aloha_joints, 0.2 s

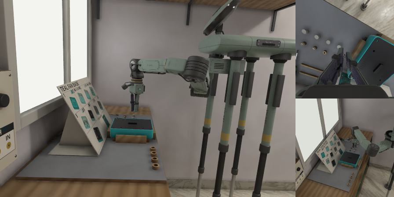R joints -74 108 80 124 70 87 -77, 607 56 873, 1 0 -100, -43 90 0, 7. Torso joints 586. Base. Camera 600 1152 1144, -5 -98 -19, -100 4 6
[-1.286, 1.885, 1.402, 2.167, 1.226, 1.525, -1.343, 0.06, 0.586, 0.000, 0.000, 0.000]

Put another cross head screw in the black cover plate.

[-1.364, 1.891, 1.375, 2.198, 1.199, 1.537, -1.720, 0.00, 0.586, 0.000, 0.000, 0.000]
